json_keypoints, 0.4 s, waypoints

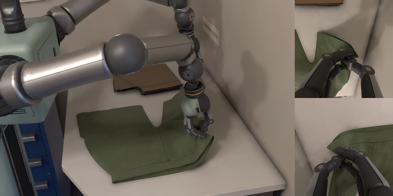R 601 -51 105, 10 2 -99, -98 -16 -10, 0, tips 0 -7 144, 23 -11 139, 0 10 146, -23 -6 143. L 610 316 162, 9 1 -100, 98 15 9, 0, tips 0 6 141, 23 12 139, 0 -10 148, -23 4 143. Base. Camera 489 -1110 815, -4 88 -47, 100 1 -8
{"right": {"points": [589.0, -54.0, 224.2, 610.9, -49.8, 105.9, 591.3, -53.0, 103.9], "thumb": [0.0, -7.0, 144.3], "index": [23.0, -11.1, 138.7], "middle": [0.0, 10.4, 146.4], "ring": [-23.0, -6.3, 143.1]}, "left": {"points": [599.1, 314.4, 281.9, 619.8, 317.5, 163.3, 600.1, 314.6, 161.5], "thumb": [0.0, 5.9, 141.3], "index": [23.0, 11.5, 139.1], "middle": [0.0, -10.3, 148.2], "ring": [-23.0, 3.9, 143.2]}, "base": [0.0, 0.0, 0.000]}

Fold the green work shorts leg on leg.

{"right": {"points": [557.1, -61.0, 244.9, 587.3, -55.7, 128.5, 567.9, -58.9, 125.0], "thumb": [0.0, 22.8, 123.7], "index": [23.0, -11.9, 138.0], "middle": [0.0, -11.0, 137.5], "ring": [-23.0, -15.7, 137.4]}, "left": {"points": [551.8, 308.2, 317.5, 580.5, 313.4, 200.6, 561.0, 310.4, 197.4], "thumb": [0.0, -16.9, 126.6], "index": [23.0, 12.6, 138.5], "middle": [0.0, 14.2, 136.8], "ring": [-23.0, 13.6, 137.4]}, "base": [0.0, -0.1, 0.000]}
